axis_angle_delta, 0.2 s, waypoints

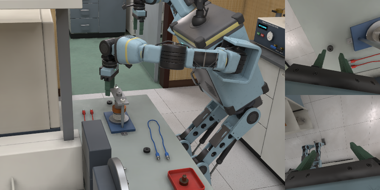R 305 -421 215, 0 0 -100, 0 -100 0, 110. L 587 89 70, 0 1 -100, 54 84 1, 42. Base. Camera 901 1500 716, -29 -86 -42, -95 30 4

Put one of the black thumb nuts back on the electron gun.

right position: 0.0 0.0 0.0
left position: 0.0 -0.8 -2.3; rotation: -0.03 -0.01 1.00 16.1
base: 0.0 0.0 0.0
